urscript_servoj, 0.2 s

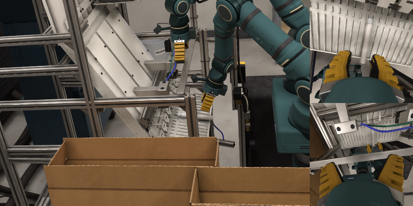R joints -11 26 14 100 -27 66 38, 510 -59 1098, 0 0 -100, 0 -100 0, 87. L joints -41 60 0 113 -87 32 124, 447 -137 839, 40 2 -92, 4 -100 -1, 46. Torso joints 95. Camera 267 1509 1829, 20 -84 -50, -98 -16 -12
servoj([-0.1967, 0.4535, 0.2475, 1.7463, -0.4682, 1.1517, 0.6640]) # right
rq_move(1) # right
servoj([-0.7242, 1.0466, 0.0069, 1.9673, -1.5126, 0.5508, 2.1663]) # left
rq_move(120) # left
set_torso([0.095])

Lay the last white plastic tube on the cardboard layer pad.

servoj([-0.7443, 1.1030, -0.0310, 1.8883, -1.4951, 0.5176, 2.1496]) # left
rq_move(124) # left
